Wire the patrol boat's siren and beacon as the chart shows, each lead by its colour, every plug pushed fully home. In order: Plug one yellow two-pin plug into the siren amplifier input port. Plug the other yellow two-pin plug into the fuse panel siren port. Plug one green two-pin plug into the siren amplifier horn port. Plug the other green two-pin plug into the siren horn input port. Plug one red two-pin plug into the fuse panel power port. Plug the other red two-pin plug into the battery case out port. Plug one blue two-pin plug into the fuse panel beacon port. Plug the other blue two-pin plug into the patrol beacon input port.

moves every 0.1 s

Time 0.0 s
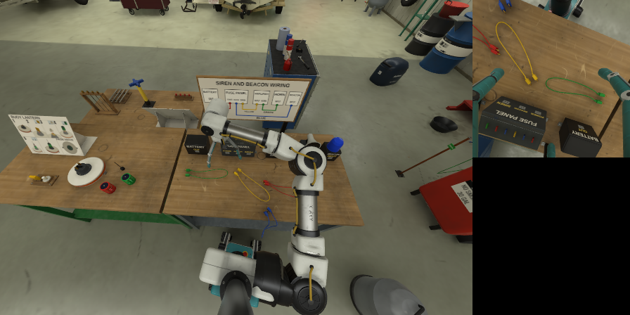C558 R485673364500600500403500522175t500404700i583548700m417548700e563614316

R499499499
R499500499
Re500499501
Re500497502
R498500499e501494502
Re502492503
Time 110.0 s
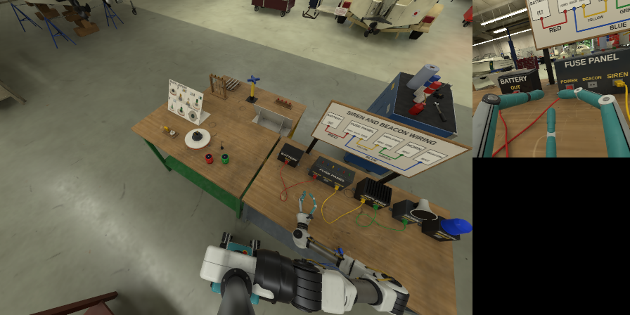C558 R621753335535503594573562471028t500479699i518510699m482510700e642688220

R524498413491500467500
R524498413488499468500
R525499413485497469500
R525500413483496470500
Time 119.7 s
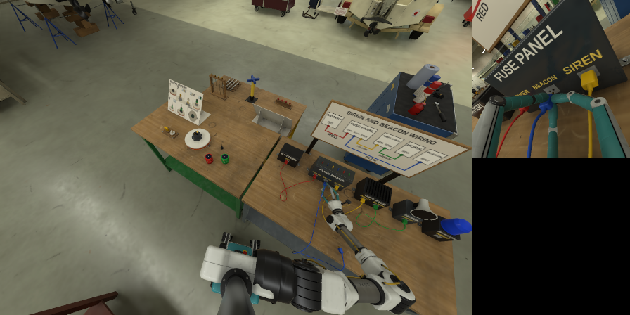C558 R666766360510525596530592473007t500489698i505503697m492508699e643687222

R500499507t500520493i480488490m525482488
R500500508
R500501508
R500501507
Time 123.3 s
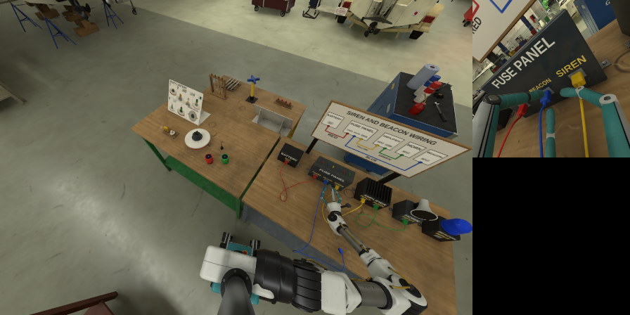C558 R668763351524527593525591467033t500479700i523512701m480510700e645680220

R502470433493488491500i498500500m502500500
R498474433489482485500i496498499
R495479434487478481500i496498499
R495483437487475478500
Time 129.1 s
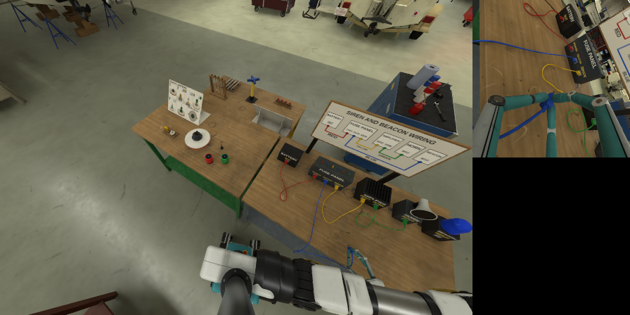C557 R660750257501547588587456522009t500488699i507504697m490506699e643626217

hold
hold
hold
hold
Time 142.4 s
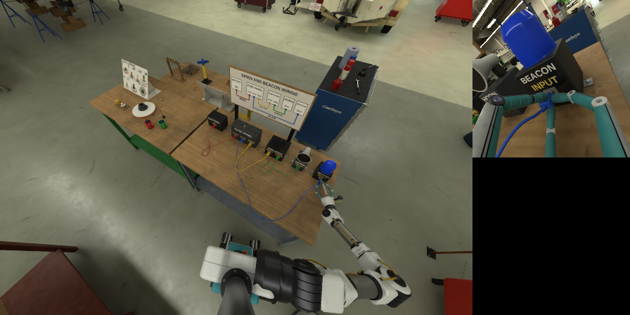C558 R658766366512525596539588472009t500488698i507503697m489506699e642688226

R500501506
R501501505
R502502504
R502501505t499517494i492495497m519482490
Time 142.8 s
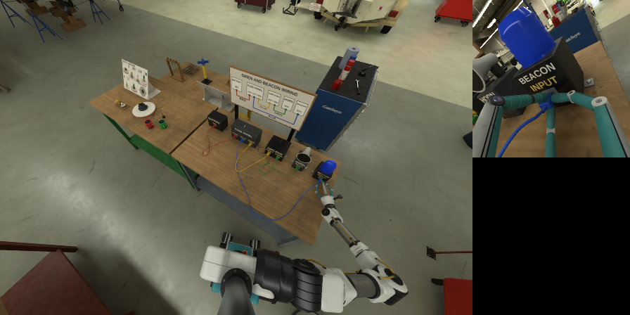C557 R659767368512525596539588473009t500487698i506503697m489506699e642690228

R503500507t499519493i490493496m521480488
Rt499519493i487492495m523479487
R502499505t499519493
Rt499519493i488493495m522479487
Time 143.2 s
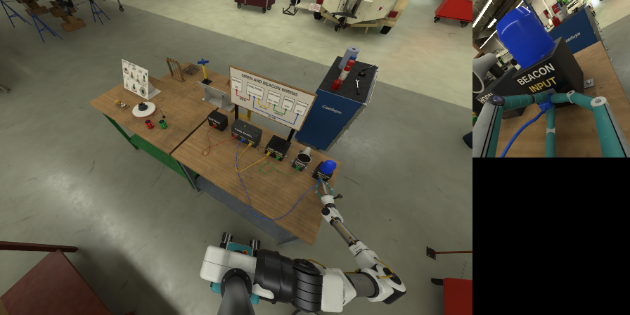C557 R659767369512525596539588473008t500488698i506502697m489505699e642691229

Rt499519493
Rt499519493i489493495
Rt499519493
R501499504500501500500t499525490i485491493m528476483
R499498505500505500500t499529488i479488490m533473479
R498499506500509500500t499530487i479487489m534472478
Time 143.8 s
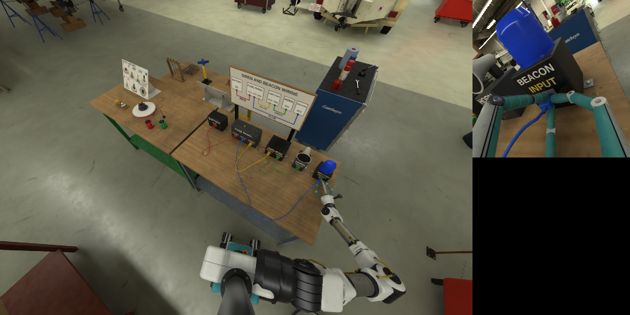C557 R659767369514524596539588472007t500488698i505502696m489506698e642691229

R498499507500510500500t499527489
R498499509500509500500t499527489m533472479
R500498510t499527489
R501498512t499527489i479488490
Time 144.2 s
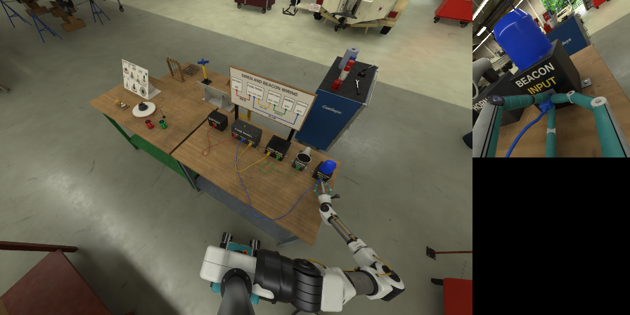C557 R659767370522524594536588469007t500489697i505502696m490506698e642691231

R502498514i472484484m535480481
R503498515500501500500
R502498514
hold
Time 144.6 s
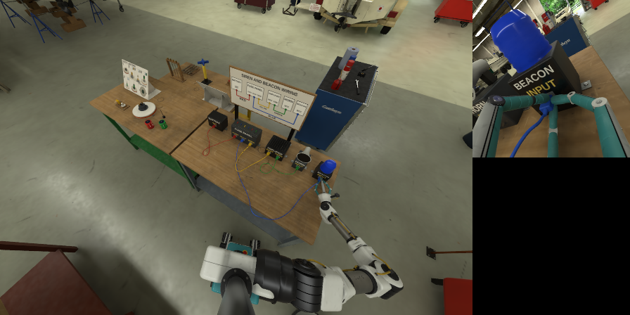C557 R660767372523525594536588468005t500491696i504504695m492509698e642691232

hold
hold
R499498507t500513496i486491494m517488492
R499498504t500500501i500500501m500500501
R499498501t500499500i501500500m499500500
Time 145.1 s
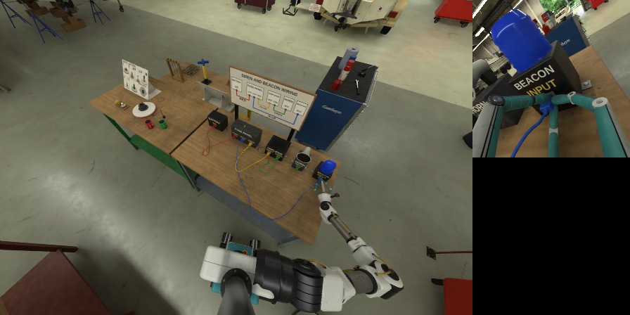C557 R660767371523525594536588468007t500490697i504504695m491510699e642691232

R498497496t500498500i501500500m499500500
R494497487t500498499i501500500m498500499
R492494476t500498500i502501500
R495487462t500498500i502501500m498500500
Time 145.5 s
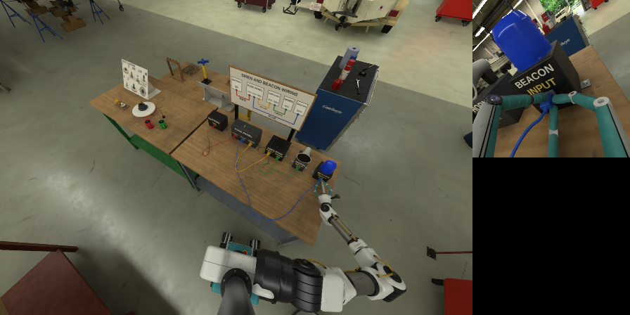C558 R658767367523525594536588468012t500487696i506505696m489511699e642689228

R501477454t500498500i502501500m498501500
R504460459t500489501i511506502m490503500
R504444470t500483502i518509503m485505500
R502435484t500479502i521511503m483507501
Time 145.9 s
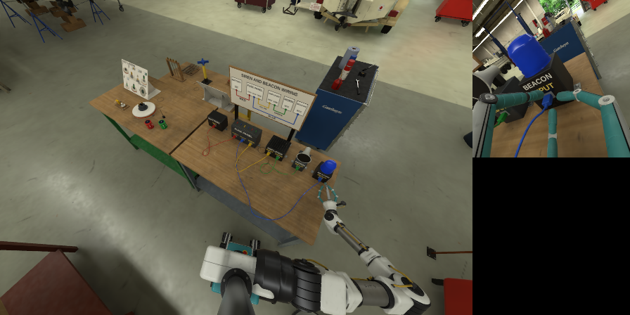C558 R660757355523525594536588468035t500475698i518511698m479514699e646675220

R500437493t500480502i519510502m484508501
R499448498t500482501i517510501m484508501
R498460499t500483500i517509500m484508500
R498475500t500483500i516509500m484508500
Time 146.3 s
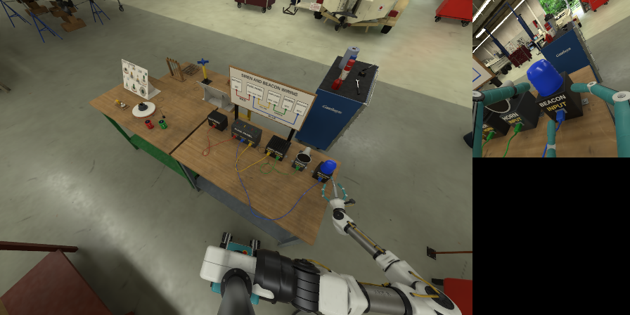C558 R660740353523525594536588468085t500450700i542524700m458525700e648659217

R499486500t500483500i516509500m485508500
Rt500483500i515509500m485509500
Rt500484500i515509500m485509500
Rt500484500i514508500m485509500
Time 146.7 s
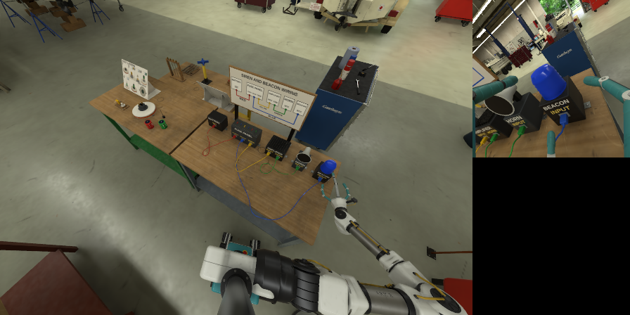C558 R660737353523525594536588468132t500426700i562536700m438536700e648657216

Rt500484500i514508500m486508500
Rt500484500i514508500m486508500
Rt500489500i512507500m489506500
R498498498m494503500
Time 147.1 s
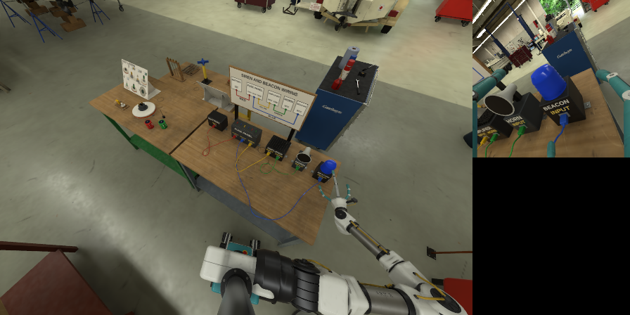C558 R660737353523525594536588468175t500405700i582547700m418547700e648657216

Ri502501500
hold
hold
hold
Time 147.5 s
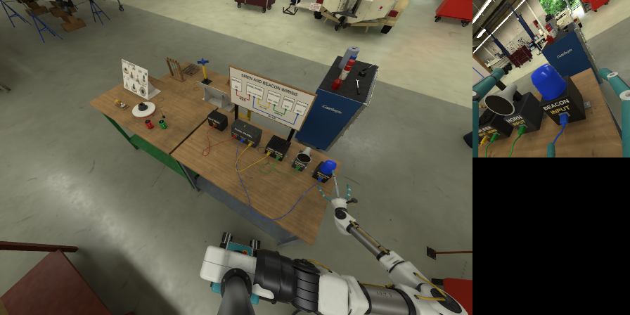C558 R660736353523525594536588468175t500404700i583548700m417548700e648657216

hold
hold
hold
hold
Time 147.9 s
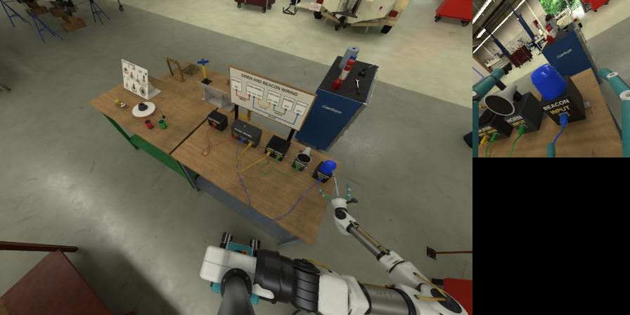C558 R660736353523525594536588468175t500404700i583548700m417548700e648657216

hold
hold
hold
hold
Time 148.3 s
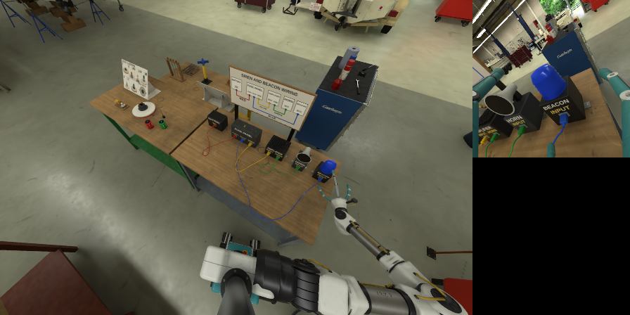C558 R660736353523525594536588468175t500404700i583548700m417548700e648657216

done
